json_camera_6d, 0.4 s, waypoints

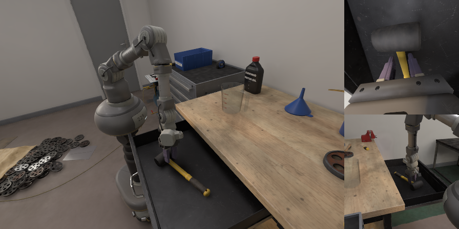R -6 219 843, 8 96 27, 75 -24 61, 36. Camera 1417, -12 -85 -51
{"arm": {"position": [-0.006, 0.219, 0.843], "rotation": [-0.654, -0.155, 0.741, 0.753, -0.235, 0.615], "gripper": 0.036}}

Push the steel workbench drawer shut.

{"arm": {"position": [-0.055, 0.149, 0.800], "rotation": [-0.580, -0.213, 0.786, 0.799, -0.336, 0.499], "gripper": 0.036}}
